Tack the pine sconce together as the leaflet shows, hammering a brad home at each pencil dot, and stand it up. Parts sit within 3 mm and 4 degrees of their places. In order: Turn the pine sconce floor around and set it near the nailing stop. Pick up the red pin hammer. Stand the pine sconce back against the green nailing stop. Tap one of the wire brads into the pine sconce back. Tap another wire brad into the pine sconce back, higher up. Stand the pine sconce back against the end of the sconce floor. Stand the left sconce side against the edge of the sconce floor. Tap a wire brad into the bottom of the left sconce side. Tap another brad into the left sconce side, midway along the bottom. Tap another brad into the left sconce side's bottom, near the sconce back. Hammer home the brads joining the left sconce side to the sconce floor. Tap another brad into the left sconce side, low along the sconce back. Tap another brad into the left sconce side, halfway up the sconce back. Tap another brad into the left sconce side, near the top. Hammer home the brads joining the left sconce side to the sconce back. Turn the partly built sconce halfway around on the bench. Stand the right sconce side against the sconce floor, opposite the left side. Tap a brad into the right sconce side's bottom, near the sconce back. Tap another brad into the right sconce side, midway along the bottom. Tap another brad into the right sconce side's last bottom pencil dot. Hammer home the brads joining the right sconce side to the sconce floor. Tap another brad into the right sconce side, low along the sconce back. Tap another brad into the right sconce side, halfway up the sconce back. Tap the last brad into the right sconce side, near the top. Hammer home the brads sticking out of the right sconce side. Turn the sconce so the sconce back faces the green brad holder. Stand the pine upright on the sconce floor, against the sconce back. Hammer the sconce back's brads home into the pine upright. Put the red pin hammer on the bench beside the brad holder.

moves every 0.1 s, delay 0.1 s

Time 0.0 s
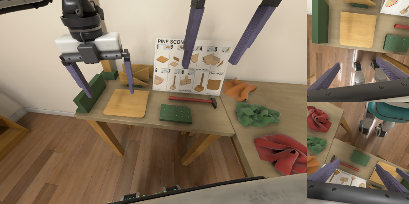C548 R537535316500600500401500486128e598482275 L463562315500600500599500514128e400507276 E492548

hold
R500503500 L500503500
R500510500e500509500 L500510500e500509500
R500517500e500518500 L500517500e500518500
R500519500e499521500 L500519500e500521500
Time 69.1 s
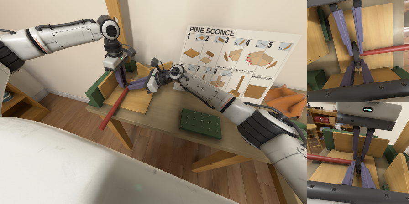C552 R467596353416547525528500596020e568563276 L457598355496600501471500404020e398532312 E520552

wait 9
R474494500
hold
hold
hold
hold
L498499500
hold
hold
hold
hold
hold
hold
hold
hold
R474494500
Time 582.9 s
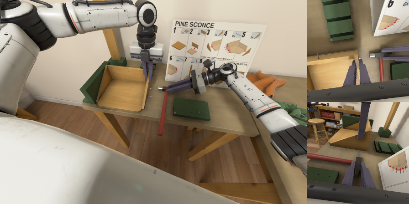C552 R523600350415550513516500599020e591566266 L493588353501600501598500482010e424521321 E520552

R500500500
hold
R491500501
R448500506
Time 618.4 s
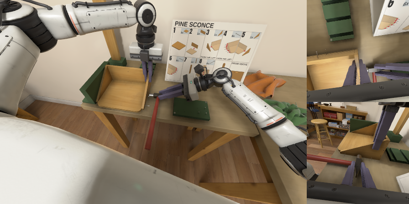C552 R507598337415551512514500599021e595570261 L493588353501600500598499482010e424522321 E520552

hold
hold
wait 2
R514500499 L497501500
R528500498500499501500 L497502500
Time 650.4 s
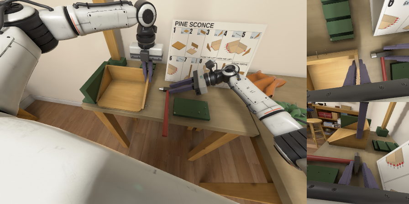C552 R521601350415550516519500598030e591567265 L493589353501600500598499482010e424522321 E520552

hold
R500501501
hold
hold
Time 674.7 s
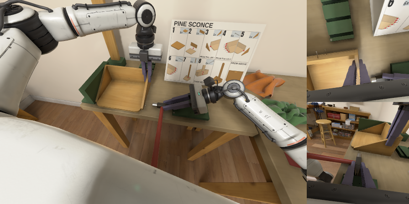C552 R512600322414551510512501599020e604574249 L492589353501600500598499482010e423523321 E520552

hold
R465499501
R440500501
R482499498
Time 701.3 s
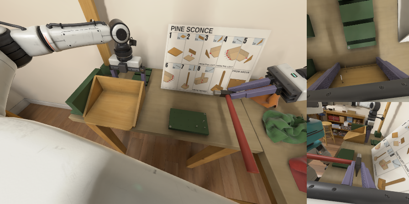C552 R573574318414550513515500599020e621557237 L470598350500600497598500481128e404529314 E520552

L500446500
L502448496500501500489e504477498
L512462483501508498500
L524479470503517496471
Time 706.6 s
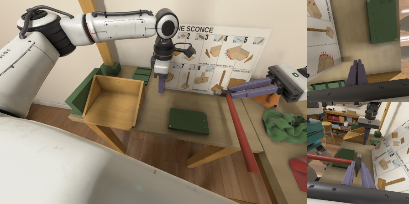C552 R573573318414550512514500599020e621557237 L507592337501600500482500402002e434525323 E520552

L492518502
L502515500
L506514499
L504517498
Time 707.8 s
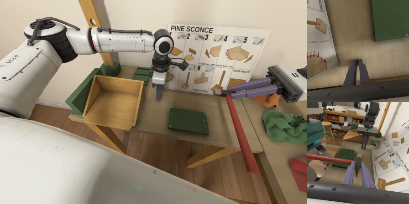C552 R573574318414550512514500599020e621557237 L506603337500600500482500402012e433530323 E520552

L499500500
L492500501
L487500502
L490501502
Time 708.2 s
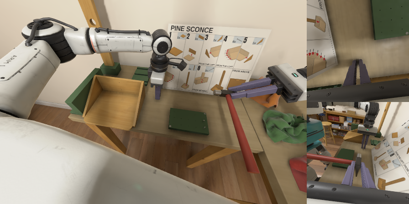C552 R573574318414550512514500599020e621557237 L504603338500600500482500402010e431530323 E520552

L497502501
hold
hold
R500499500 L500501500500500500490
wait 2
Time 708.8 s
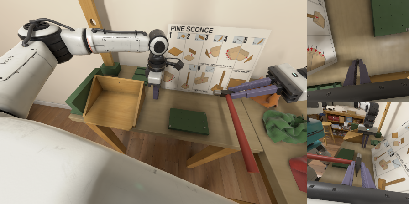C552 R573574318414550512514500599020e621557237 L502603338500600500482500402010e429531323 E520552

hold
hold
hold
hold
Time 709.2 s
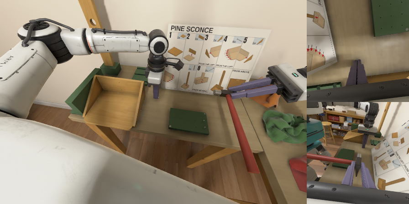C552 R573574318414550512514500599020e621557237 L502603338500600500482500402001e429531323 E520552

hold
L494492499
R496501501 L487484496
R477505507 L479480489500500502500
R457511514 L475482483500500503500
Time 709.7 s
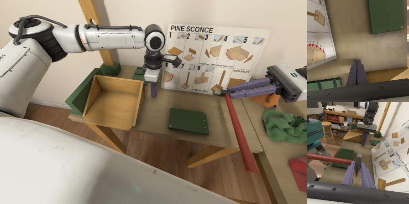C552 R571574318414550513514500599020e621557237 L498599337499600500482500402001e426529322 E520552

R449514518 L483490488500500502500
R449513519 L494497496
R449514518 L500500500500500501500
R449514517
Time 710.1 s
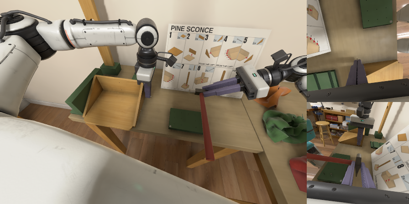C552 R549580326414550512514500599020e616562244 L493595332497600501482500402001e420527321 E520552

R452516515
R457519513
R463523510
R469524506
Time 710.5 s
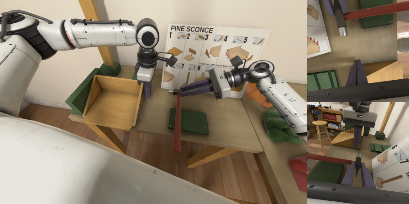C552 R528588332414550512514500599020e607567252 L493595332496600501482500402001e420527321 E520552

R482515503
hold
hold
hold
R491499501499501500500 L499502510
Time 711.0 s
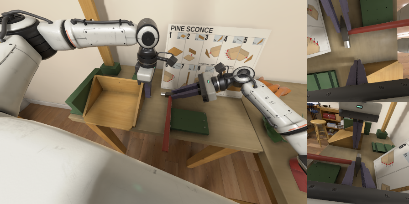C552 R522594334414550512514500599020e602570254 L493595332496600501482500402001e420527321 E520552

R482499502 L498504518
R479500503 L497504514
R481500503499501501500 L496502507
R486504501499501500500 L496500503e497498499
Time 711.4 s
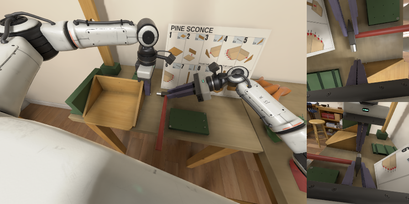C552 R516594335415550513515500599020e600570256 L492597338496600500482500402001e421528321 E520552

R491507500 L496500501e495495498
R496505500 L496500501e497498499
hold
hold
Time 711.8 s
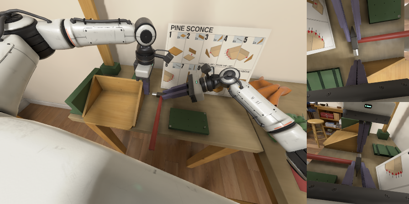C552 R511596335415551514516500599020e598571257 L491596339497600501482500402001e419527320 E520552

hold
R495499501
R491499502
R488499502
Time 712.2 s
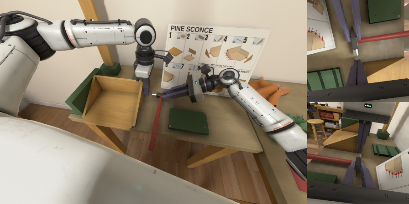C552 R510596335415550514516500599020e597571258 L491597339497600501482500402001e419527321 E520552

R488498501499500502500
R487497500
R482497500500500503500
R482496499
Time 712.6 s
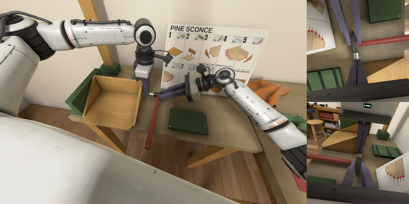C552 R507596336415551514516501599020e596571259 L490597339497600501482500402001e419527321 E520552

R485496499
R488496499500499502500 L498500499
R492497498
R493497498 L499500499
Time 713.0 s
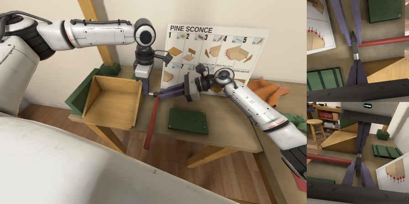C552 R507596336415551514517500599020e596571259 L490597339497600501482500402001e419527320 E520552

hold
hold
L498500500500500500533
hold
hold
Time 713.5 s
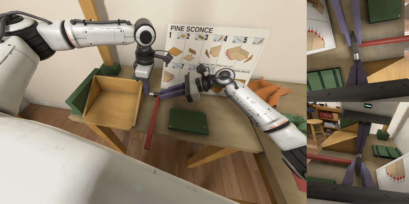C552 R507596336415551515517500599020e596572259 L490597339497600501481500402001e419527320 E520552

hold
hold
hold
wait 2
R494498500499499501500
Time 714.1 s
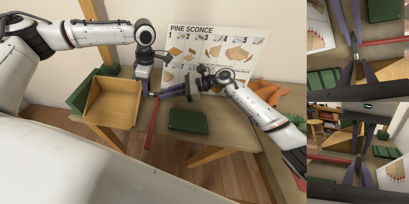C552 R507596336415550514517500599020e596572259 L490597339497600501482500402034e419527320 E520552

L499501500
R495499500 L504501499
L509502499
L513502499
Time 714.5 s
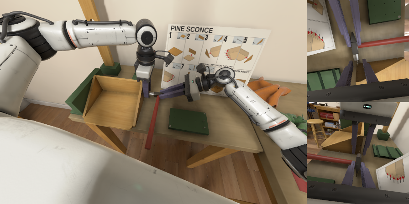C552 R508596336415551514516500599020e596571259 L492597338497600501482500402034e420527321 E520552

L514502498500500500500
L512502498
L509503499
hold
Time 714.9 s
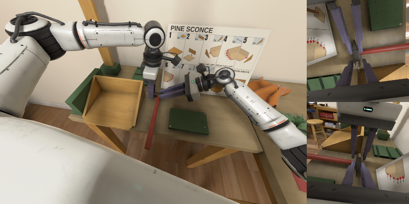C552 R507596336415551514516500599020e596571259 L497598338496600501482500402034e425528322 E520552

hold
L500500500500500500466
hold
hold
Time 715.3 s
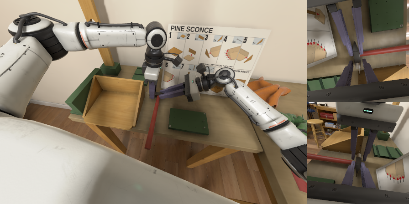C552 R508596336415551514516500599020e596571259 L498598338496600501482500402034e427528322 E520552

L499500500
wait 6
L498500500
hold
hold
R493498500 L497500501
R492497500500500502500
R490497500 L496500501
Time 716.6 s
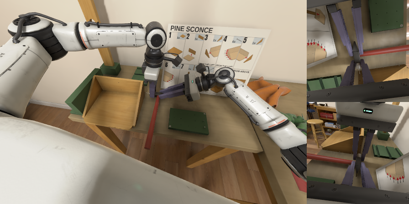C552 R507596336415551514516500599020e595571259 L498598338497600501482500402020e426528322 E520552

R488497500
L496500501
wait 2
R486497500500500503500
R484497500 L496500501
R481497500500499504500
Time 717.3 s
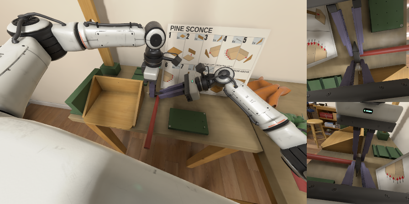C552 R507596337415551514517500599020e595571259 L498598338497600501481500402020e425528322 E520552

R479496500500499504500 L496500501
R478496499
R478496499
hold
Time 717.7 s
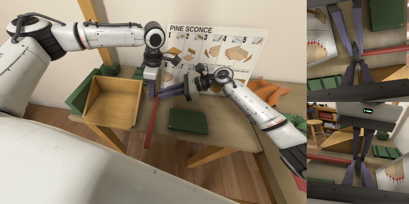C552 R506596337415550514517500599020e594571260 L497598338496600501481500402020e425528322 E520552

hold
R477496499
R475496499500499505500 L496500501
R473496500
R472496499
R472495499 L496500500
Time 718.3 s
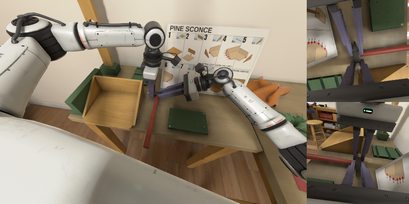C552 R506596337415550514517500599020e594572260 L497598339496600501481500402020e425528322 E520552

R472495499
hold
hold
hold
hold
L496500500
hold
hold
hold
hold
R472495499
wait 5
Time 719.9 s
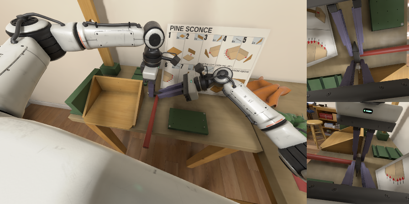C552 R506596337415550514517500599020e594571260 L496598339496600501481500402020e424528322 E520552

hold
hold
L496500500
R472495499501499505500
hold
hold
R472495499500499505500
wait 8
R472495499
hold
hold
L496500500
hold
hold
R479496499500499504500
R486497498500499503500
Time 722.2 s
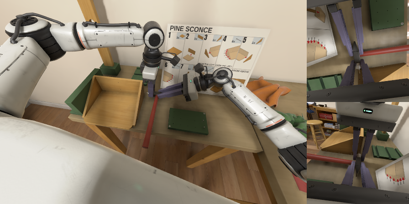C552 R505596337415550514517500599020e594572260 L496598339496600501481500402020e424528322 E520552

R493497498500499501500
R500498498 L496500501500499500515
R504499498499499501500 L496500501
R508500498499499500500 L497500501
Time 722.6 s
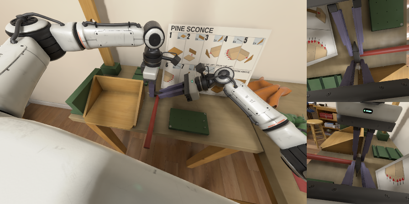C552 R507596337415550514516500599020e596571259 L498598338498600501482501402020e425528322 E520552

R508500498
L496501502500500502500
L500500500
hold
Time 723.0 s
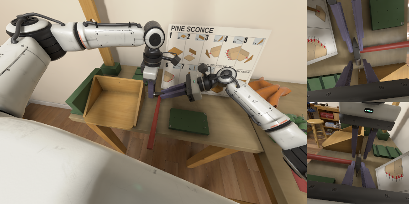C552 R509596336415551513516500599020e597571259 L497598339497600501482500402035e425528322 E520552

R500499500
R499499500 L499500500
hold
hold
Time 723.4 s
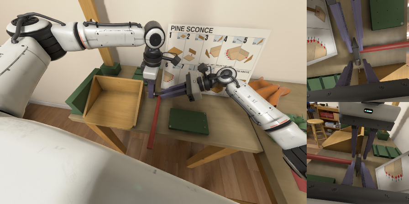C552 R509596336415551514516500599020e597571259 L497598339496600501482500402035e426528322 E520552

hold
hold
hold
L501500500
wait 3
R514490498499501501500 L503484499500500499500
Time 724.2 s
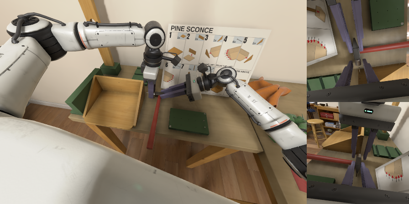C552 R509596336415551514516500599020e597571259 L497598339496600501482500402035e426528322 E520552

R527479495 L506467498499500498500e500483498
R530470489 L508460497499500498500
R528468483 L510463495500500498497
R529471479 L519472487499500495500
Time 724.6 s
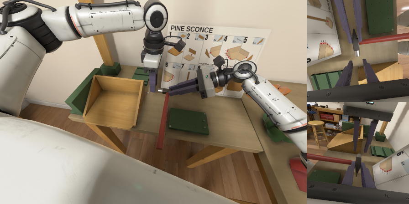C552 R519586333415551514517500599020e603568256 L500584338499600500482500402035e426522322 E520552

R533475479 L530482477498500492494
R543484483 L541491468498500490500
R554492486 L548495461498500489493e518499502
R558495488 L552497458498500488500e521500502
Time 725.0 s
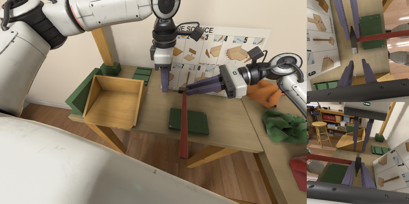C552 R537577325415551514517500599020e613563247 L515577326512599498482500402025e431520322 E520552

R558495490 L552496458497500487496e521503502
R557495490 L550497459497500487500e523503501
R557495490 L547500462498500488500
R557495490 L540510470498500491500
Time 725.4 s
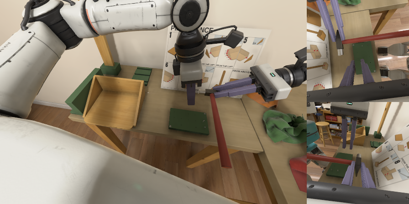C552 R562575320415550514516500599020e620560238 L537576308530595495482500402021e442520323 E520552

R553496490 L532522480498500494500
R533498494 L523533490499500496500
L517536496
L508523499
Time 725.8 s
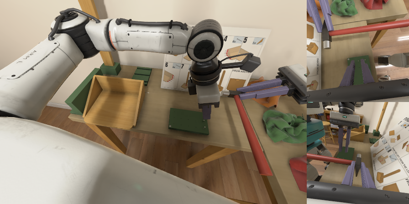C552 R580573316415550514516500599020e622556235 L550587300537593493482500402021e451526323 E520552

L502508500
hold
hold
L500506500
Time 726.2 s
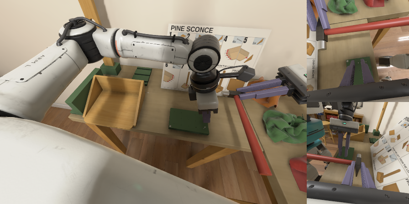C552 R580574316415550514517500599020e622556235 L552591300537593493482500402021e453530323 E520552

R500499500 L501513500e501504500
L501513499e501503500
R500499500500500501500 L500508500
L500504500
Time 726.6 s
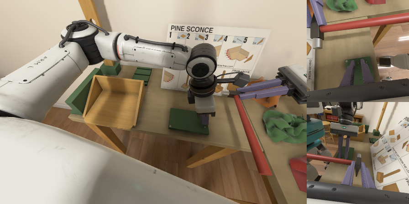C552 R580574317415550514517500599020e622556235 L552596300537593493482500402021e454531323 E520552

hold
hold
L499500500500500500479
hold
hold
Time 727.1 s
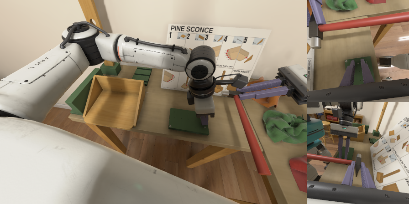C552 R580574317415550515517500599020e622556235 L552596300537593493482500402021e454532323 E520552

hold
hold
hold
L500488500
L496479503500500502500
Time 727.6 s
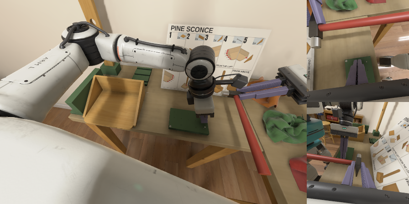C552 R580574317415550515517500599020e622556235 L552596300537593493482500402002e453532323 E520552

L482483516501500505500
L467493530502500509500
L460497537502500511500
L458497538502500512500e482488500
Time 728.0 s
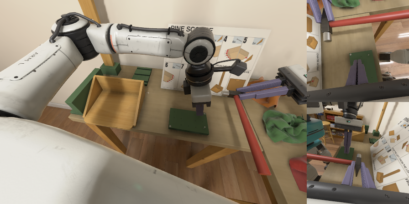C552 R580574317415550515517500599020e622556235 L544590307530595495482500402002e449528323 E520552

L457497538502500512500
L457497539503500512500
L458497538503500512500
L459498536502500512500
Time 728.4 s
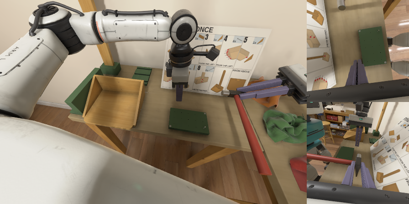C552 R580573317415550515517500599020e622556235 L525588324513599498482500402002e441524323 E520552

L464506528502500509500e487496499
L470514518502500505500
L475519510
L481521505500500501500
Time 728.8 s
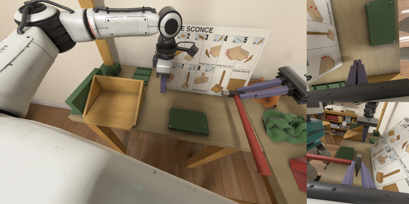C552 R580573317415550515517500599020e622556235 L509591336501600500482500402002e434523323 E520552

L492519502
L502516500
L506515499
L505516498
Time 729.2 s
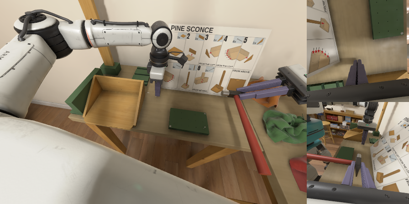C552 R580573317415550515517500599020e622556235 L505598338500600500482500402002e431527323 E520552

L503510499
L501502500
hold
hold
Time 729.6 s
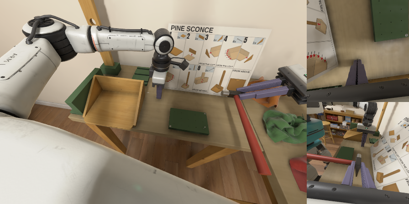C552 R580573317415550515517500599020e622556235 L506603337500600500482500402002e433529323 E520552

L500500500500500500510
L500500500500500500506
L500500500500500500508
hold
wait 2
